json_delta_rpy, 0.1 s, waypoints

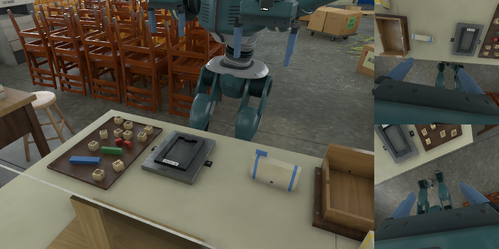R 338 -102 336, 0 0 -100, 0 -100 0, 110. L 482 282 346, 0 0 -100, 0 -100 0, 110. Base. Camera 1071 453 538, -70 -46 -54, -54 84 -2

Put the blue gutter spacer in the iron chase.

{"right": {"position": {"x": -0.1, "y": -0.2, "z": 0.4}}, "left": {"position": {"x": 0.0, "y": 0.0, "z": 0.1}}, "base": {"forward": 74.2, "left": 38.4, "turn_left": 4.0}}
